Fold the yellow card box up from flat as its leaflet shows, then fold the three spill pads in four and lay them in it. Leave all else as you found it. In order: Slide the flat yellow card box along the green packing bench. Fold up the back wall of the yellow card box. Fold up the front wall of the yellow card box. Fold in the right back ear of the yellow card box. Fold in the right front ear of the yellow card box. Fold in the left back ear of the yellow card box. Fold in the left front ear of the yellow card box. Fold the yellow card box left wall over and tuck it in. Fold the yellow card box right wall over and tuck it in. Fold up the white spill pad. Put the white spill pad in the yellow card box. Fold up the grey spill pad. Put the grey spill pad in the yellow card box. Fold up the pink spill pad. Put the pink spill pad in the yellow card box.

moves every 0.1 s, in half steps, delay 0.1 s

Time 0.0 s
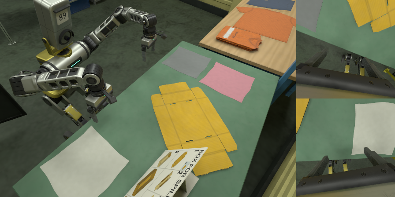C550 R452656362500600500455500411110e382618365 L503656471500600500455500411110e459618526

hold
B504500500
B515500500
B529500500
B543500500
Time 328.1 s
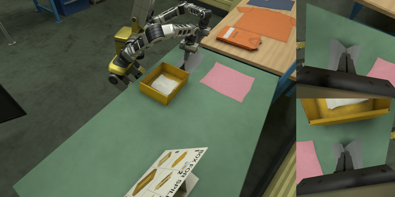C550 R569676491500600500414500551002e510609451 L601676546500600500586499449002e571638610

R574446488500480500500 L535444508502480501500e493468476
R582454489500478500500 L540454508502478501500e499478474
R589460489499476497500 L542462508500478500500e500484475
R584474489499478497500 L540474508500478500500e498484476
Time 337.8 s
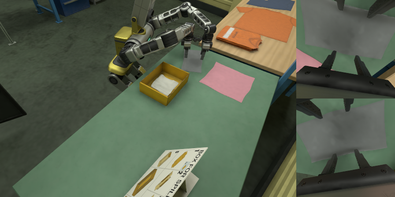C550 R575691525508600498480500402054e531625467 L604691520500600500520500598057e573631585

hold
hold
hold
R498498499
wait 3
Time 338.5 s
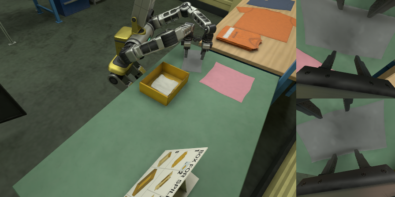C550 R575690525509600498479500402054e531625467 L604691520500600500520500598057e573631585

R497518501501500498500 L490516503
R496534501499500497500 L483534507
R496538501499500497500 L487540506
R498530499 L495532502
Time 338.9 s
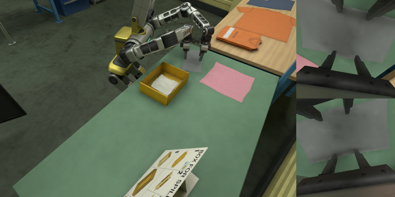C550 R575695525510599498479500402054e531626466 L602695521500600500520500598057e573632586

R500524500 L498524499
R500518500 L501516498
R500514500 L502512501
R500508500 L500508500
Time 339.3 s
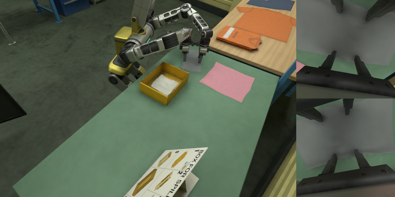C550 R574700525510599498479500402054e532627466 L602700521500600500520500598057e574634586

hold
R500504500 L500506500
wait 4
R500504500500500500496 L500506500500500500493
hold
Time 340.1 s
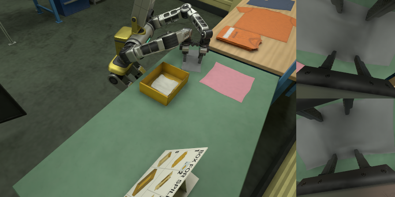C550 R574700525511599498479500402054e533628466 L602700520500600500520500598053e574634586

hold
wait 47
R500504500499500502493 L500506500502500501493
hold
hold
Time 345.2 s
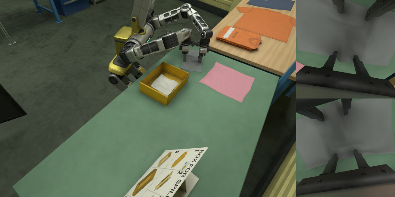C550 R574700525510599498479500402048e533628466 L602700520501600500520500598043e574634586

hold
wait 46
R500504500500500500493 L500506500499500502493
hold
L500506500500500500500
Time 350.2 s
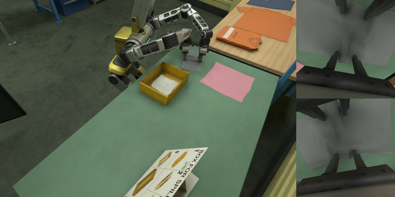C550 R574700525510599498479500402036e533628466 L602700520500600500520500598036e574634586

hold
hold
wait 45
R501504498500500500493 L499506502500500500493
hold
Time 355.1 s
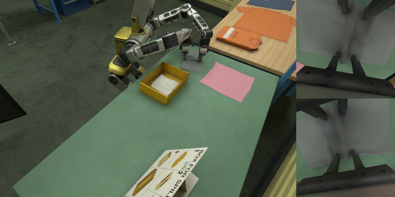C550 R574700525511599498479500402035e533628466 L602700520500600500520500598034e574634586

hold
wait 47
R500504500499500502493 L500506500502500501493
hold
hold
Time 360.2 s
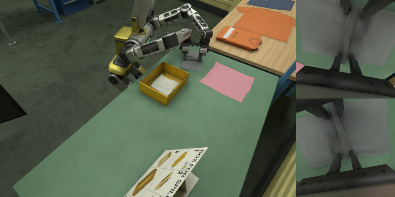C550 R574700525510599498479500402022e533628466 L602700520501600500520500598023e574634586

L499506502499500502497
hold
R500504500500500500497
R501504498500500500490
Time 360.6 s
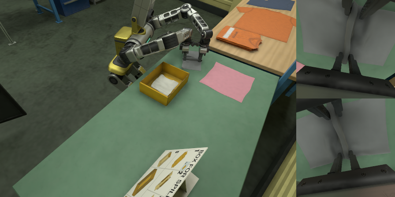C550 R574700525510599498479500402019e533628466 L602700520500600499520501598020e574634586

hold
R500504500500500500509
L502506501502500501495
hold
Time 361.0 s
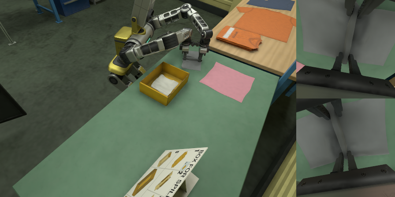C550 R574700525510599498479500402022e533628466 L602700520500600500520500598018e574634586

R500504500500500500493
L499506502500500500500
hold
hold
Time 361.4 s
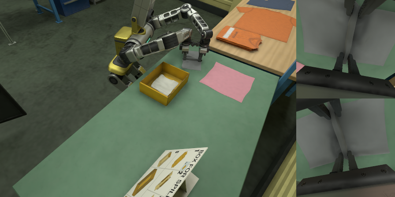C550 R574700525511599498479500402015e533628466 L602700520500600500520500598015e574634586

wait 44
R501504498500500500494 L500506500500500500494
hold
hold
L501506503
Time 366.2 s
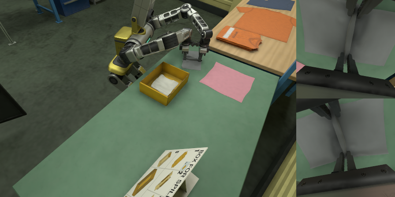C550 R574700525511599498479500402009e532628466 L602700520500600499520500598011e574634586

R500504500499500502495 L501506503502500501494
R500504500499500502495 L501506503502500501494
L501510503
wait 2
R500504500500498500490
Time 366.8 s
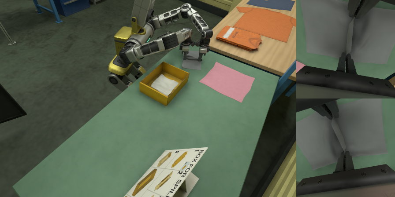C550 R575700525510599498479500402003e533628466 L602700520500600500520500598004e574634586

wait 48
L501508503
L501506503
R500502500
hold
hold
R499496502 L501498503
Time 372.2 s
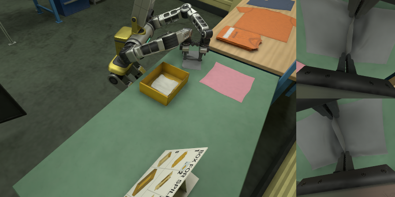C550 R575700525511599498480500402003e533628466 L602700520500600500520500598004e574634586

R499488502 L501492503
R500480500 L502482501
R498474499 L501474498
R498470499 L501468498
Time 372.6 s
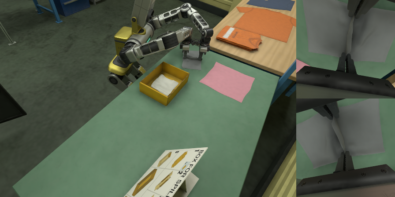C550 R575697525511599498480500402003e532627466 L602697521500600500520500598004e574633586

R500468500 L500468500
R500472500 L502472501
R500476500 L502476501
R500486500e494490504 L501486498
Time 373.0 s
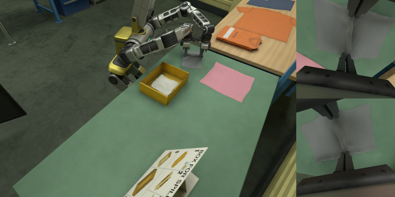C550 R575691525511599498480500402003e531625466 L602691521500600500520500598004e573631586

hold
hold
hold
R498492499 L500492500500500500497
R497482501 L500480500
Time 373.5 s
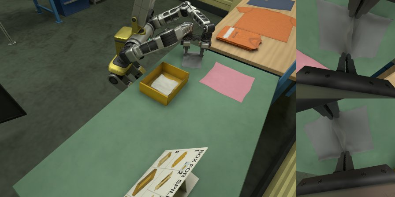C550 R575689525511599498480500402003e530624466 L602689520500600500520500598004e572630586

R500472500 L500472500
R500468500 L502470501
R500468500 L502470501
R500474500 L500472500
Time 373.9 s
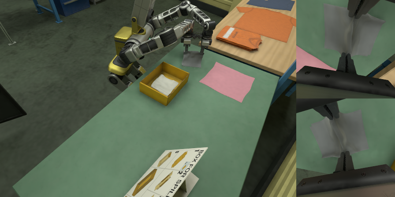C550 R575684525511599498480500402003e529622466 L602684521500600500520500598004e572629586

R498484499 L500484500
hold
hold
hold
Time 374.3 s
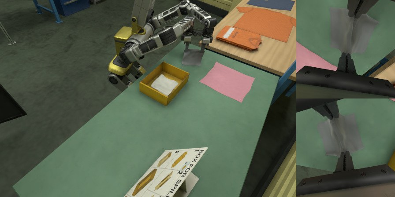C550 R574680525511599498480500402003e528621466 L602681521500600500520500598004e571627586

hold
R499480502 L500478500
R499460502 L499458502500498500500
R497450503500498500500 L497448503
R495452502 L496450505500496500500
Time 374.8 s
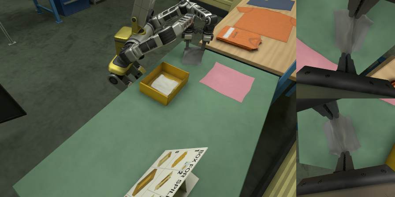C550 R574675525511599498480500402003e527620467 L602675521500600500519500598004e570626585

R494452504499496502500 L495450507500494500500e483474500
R492452506499492502500 L492450510500492500500
R489452507500490500500e486482510 L491452514501492498500
R487454506500490500500e484480509 L488454515501490498500
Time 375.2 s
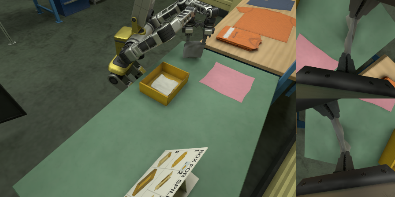C550 R573665526510599498485500401003e525617469 L600664523500600500515500599004e567621585

R486456510500490500500 L485456518500490500500
R483456511500490500500 L484456520500490500500
R483458511500488500500 L483460524500488500500
R481460510500486500500 L481462523500484500500
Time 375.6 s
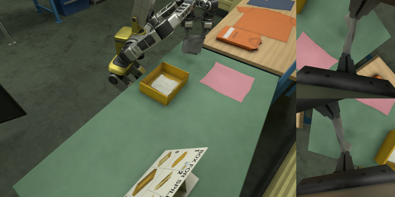C550 R570655528511599499492500400003e523613471 L597655527500600500508500600004e564617588

R480466514499484502500 L480464527500482500500
R478466515499482502500 L479466529500482500500
R476468515500480500500 L476468532500482500500
R475472517500482500500 L473472533500482500500
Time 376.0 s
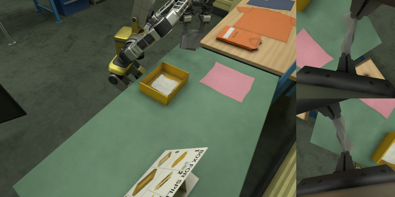C550 R565647531510599500505500400003e521611473 L593647533500600500495500600004e561613593

R472474518500482500500 L473476535500482500500
R472478518500482500500 L475478534499482502500
R481486510 L484486520
L495496507502496501500
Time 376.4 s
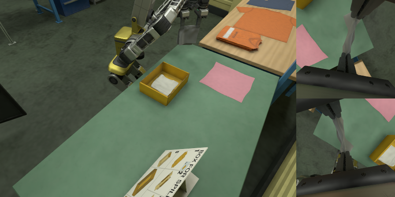C550 R560642535511599502518500402003e519609474 L587642539500600499482501598004e557611600

hold
hold
hold
hold
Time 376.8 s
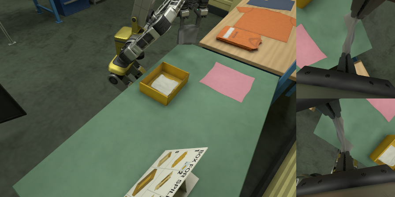C550 R560642535511599502518500402003e519609474 L587642540500600500482500598004e557611600

hold
B500500498
B500500492
B500500481
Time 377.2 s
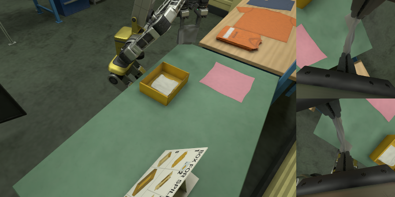C550 R560642534511599502517500401003e519609474 L587642539500600500482500598004e557611600

B500500470
L501500498 B500500459
B500500449
R499500497 L501500498 B500500440
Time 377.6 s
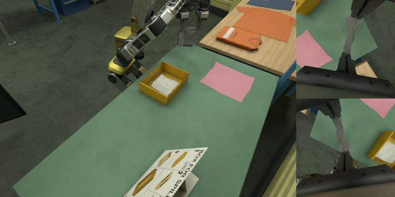C550 R559642526511599501507500400003e514609471 L587642528500600500492500600004e562611593

B500500433
L501500498 B500500428
B500500424
B500500421
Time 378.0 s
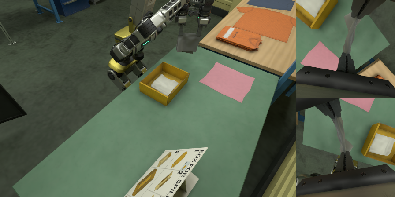C550 R555642509511599499487500401003e500609464 L583642505500600500512500599004e571611575

B500500420
B500500421
B500500423
L500500500498502499500 B500500427
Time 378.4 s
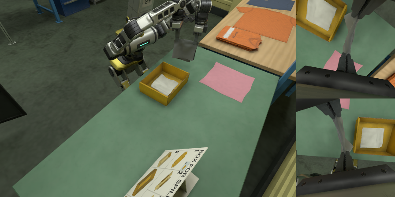C550 R546642491510599496464500407003e482609461 L572642481500600500535500594004e577611552

B500500433
B500500440
L502498501500500500500 B500500448
B500500458
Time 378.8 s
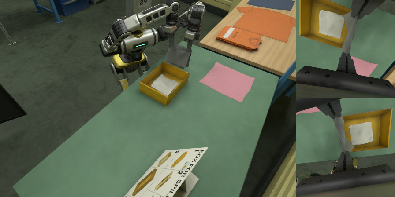C550 R536642478509599494447500415003e466609461 L559642463500600500553500585004e578611531

B500500468
L501502503 B500500479
B500500490
R501500503
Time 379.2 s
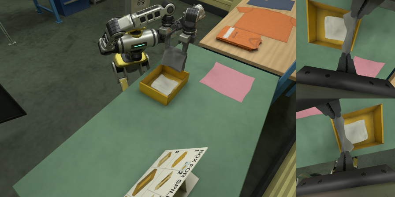C550 R530642473509599494440500420003e459609462 L553642457500600500560500580004e577611521

L502498501
hold
hold
hold
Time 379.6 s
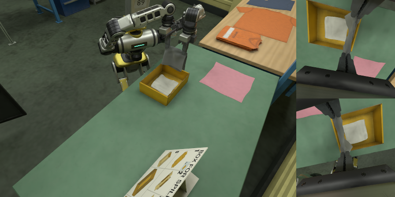C550 R531642473509599493440500420003e459609462 L553642457500600500560500580004e577611521

R500500500 L500500500
hold
hold
hold
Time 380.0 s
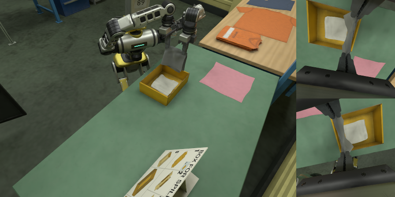C550 R531642473509599493440500420003e459609462 L553642457500600500560500580004e577611520

hold
hold
hold
hold
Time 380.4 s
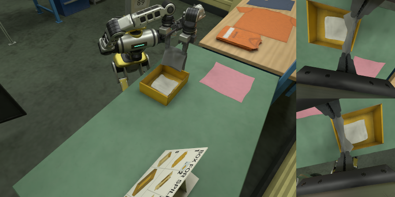C550 R531642473509599493440500420003e459609462 L553642457500600500560500580004e577611520

hold
hold
hold
hold
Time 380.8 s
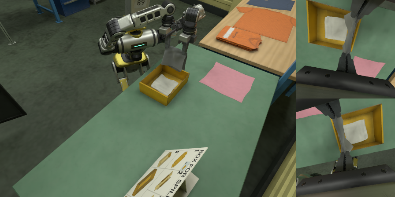C550 R531642473509599493440500420003e459609462 L553642457500600500560500580004e577611520

hold
hold
hold
hold
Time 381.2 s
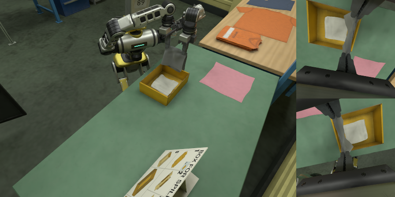C550 R531642473509599493440500420003e459609462 L553642457500600500560500580004e577611520

hold
hold
hold
hold
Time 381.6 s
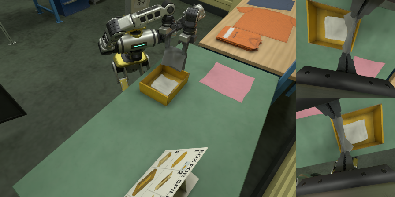C550 R531642473509599493440500420003e459609462 L553642457500600500560500580004e577611520

hold
hold
hold
hold
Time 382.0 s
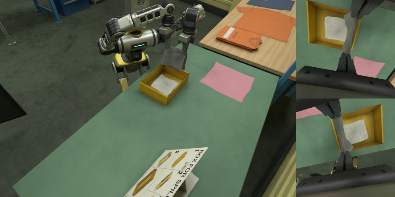C550 R531642473509599493440500420003e459609462 L553642457500600500560500580004e577611520

hold
R499524502501500503500 L499524502
R501550504503500503500 L501550504
R501562503 L501562503
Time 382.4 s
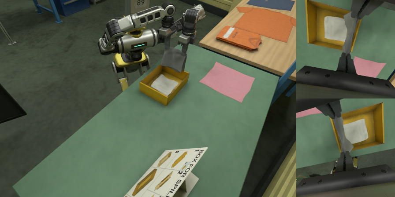C550 R531645474508600494440500420003e459609462 L553645457500600500560500580004e578611521

R499558502 L500558500500500500500
R498556499 L500556500
R499552497 L501552498
R498544495502500501500e493510485 L498544495503500499500
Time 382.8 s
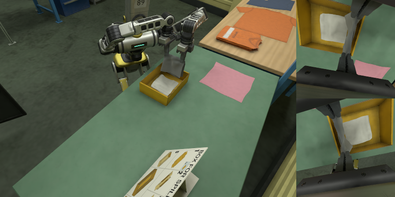C550 R531658474507600495440500420003e458613457 L553658457500600500560500580004e582615522

R493536491503498499500 L493534491
R489530488503498497500 L489532488503500499500
R486530485503500497500 L487532483503500497500
R484534479 L485534478
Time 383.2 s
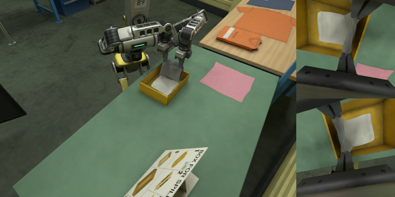C550 R529665472509600497441502419003e456616453 L551666455501600502560498580004e583618519

R480536474503500499500 L481536474503500497500
R478540471505500498500 L479540469
R476544466 L476542466503500499500
R473546463503500499500 L473544463503502497500e472508458
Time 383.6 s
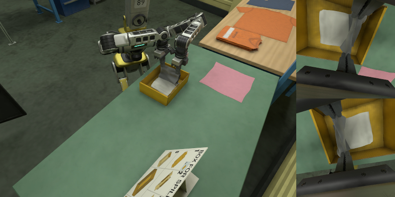C550 R525674466510599499441505420003e451620447 L547674449503600504559495580004e580619512

R471544462503500499500 L472546460e467510455
R469546461505500498500e462522476 L470546460501500496500
R472546460e461524478 L472546460
R471546462503500499500 L473546463503500499500
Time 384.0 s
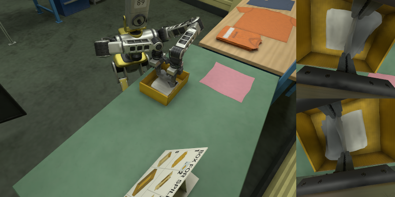C550 R519684458512599501441508420003e443625441 L541683441505600506559492580004e573622502

R473544463503500499500 L475544463503502499500
R476538466503500497500 L476538466503502497500
R476534470 L476534470503500497500
R481526476503500499500 L481526476
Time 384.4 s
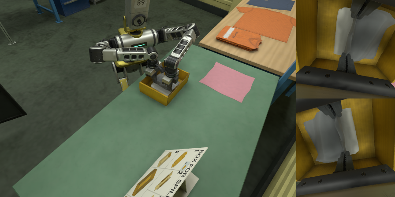C550 R513692450514599503442511420003e436631437 L535692434506599509560489580004e567627493

R485518482503500499500 L488518481501500498500
R489512488503500497500 L492512487503500497500
R494506492 L494508492
R498504495503500499500
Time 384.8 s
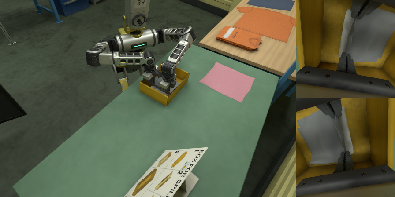C550 R510696447516599505442513420003e431635435 L532696430508599511559486580004e561631488

hold
hold
hold
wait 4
R499500497499500502513 L499502496500500500512
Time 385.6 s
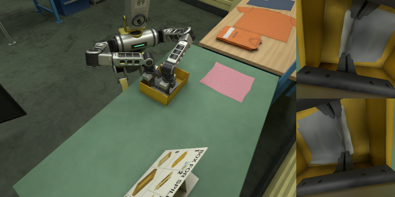C550 R510696446516599506442514420003e430636435 L532696430508599511559486580004e560631487

R496496494499500502521 L496500492500500500520
R494494492 L493500491
R491492488 L491494490
R488490485 L488488485497500501500
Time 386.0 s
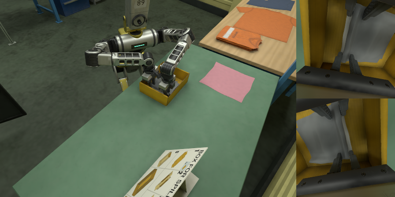C550 R509695445515599506442514420024e429636435 L531695428508599511559486580024e559631486

R487486483497500501504 L487484483497500503504
R489474483494502504500 L488476485494500504500
R491462488494502506504e502472511 L491464488494500504504
R496446494494500506500e505464517 L496444494492500506500
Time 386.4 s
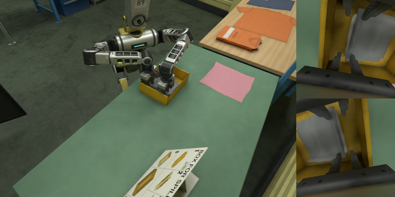C550 R507691442513599503441510420032e427635435 L529691425506599508559490580032e557631485

R499434497492500506508 L499432497492500506508
R503428503492500506500 L503428503492500506500
R506430508492502506506 L504432506494500506506
R507442509494502504500 L506444508494500504500
